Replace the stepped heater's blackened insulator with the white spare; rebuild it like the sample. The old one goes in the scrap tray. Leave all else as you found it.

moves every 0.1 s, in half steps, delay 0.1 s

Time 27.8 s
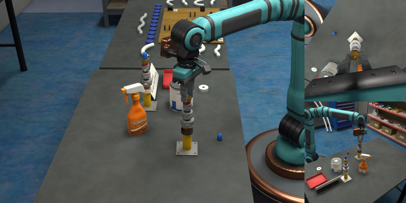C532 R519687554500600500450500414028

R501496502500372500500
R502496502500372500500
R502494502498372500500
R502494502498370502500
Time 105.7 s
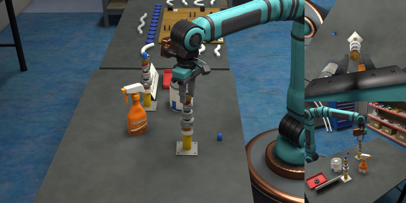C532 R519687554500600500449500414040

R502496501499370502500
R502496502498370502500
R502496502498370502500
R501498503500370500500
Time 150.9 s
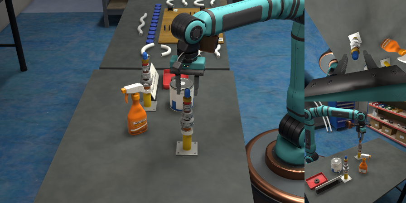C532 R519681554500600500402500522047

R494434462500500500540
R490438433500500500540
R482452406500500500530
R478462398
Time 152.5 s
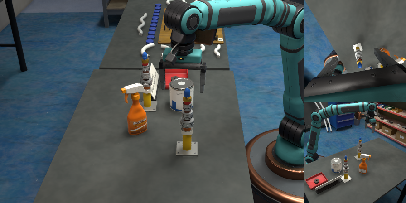C532 R513664530500600500402500522110

hold
hold
hold
hold
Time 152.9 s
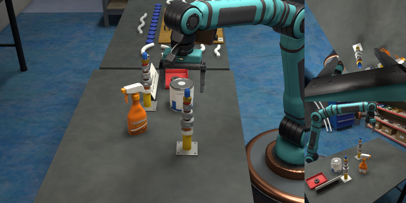C532 R513664530500600500402500522110

done
